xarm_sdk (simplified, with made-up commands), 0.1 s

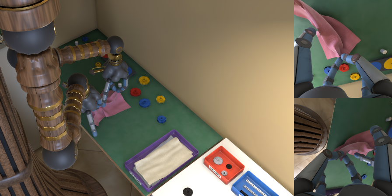R 294 140 876, 20 25 -95, 96 -23 14, 0, tips 0 -9 177, 115 0 177, -1 10 178, -123 0 175. L 453 236 852, -2 0 -100, -64 77 2, 0, tips 0 4 177, 115 0 177, 0 -15 177, -116 0 177. Base. Camera 21 -1018 2297, 29 59 -75, 91 -41 3
right.set_servo_cartesian([294.5, 140.2, 875.6, 171.6, -16.7, 79.2])
right.set_gripper_position(0)
right.move_thumb(0.0, -8.8, 177.2)
right.move_index(115.4, -0.1, 177.1)
right.move_middle(-0.7, 10.4, 177.5)
right.move_ring(-123.0, 0.0, 174.8)
left.set_servo_cartesian([452.5, 236.4, 851.9, 179.1, -1.1, -140.0])
left.set_gripper_position(0)
left.move_thumb(0.0, 3.6, 177.2)
left.move_index(115.4, 0.0, 177.0)
left.move_middle(-0.2, -14.8, 176.8)
left.move_ring(-115.6, 0.1, 176.9)
base.move(0.0, 0.0, 0.0)

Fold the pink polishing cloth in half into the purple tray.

right.set_servo_cartesian([294.0, 138.8, 876.9, 174.2, -14.5, 73.5])
right.move_thumb(0.0, 0.3, 172.0)
right.move_index(115.4, -0.1, 177.3)
right.move_middle(0.2, -4.5, 168.2)
right.move_ring(-128.9, 0.0, 170.2)
left.set_servo_cartesian([454.6, 236.5, 859.2, 179.8, -1.0, -139.0])
left.move_thumb(0.0, -6.9, 170.8)
left.move_index(115.1, 0.0, 176.6)
left.move_middle(-0.1, 0.8, 167.8)
left.move_ring(-115.3, 0.1, 177.0)
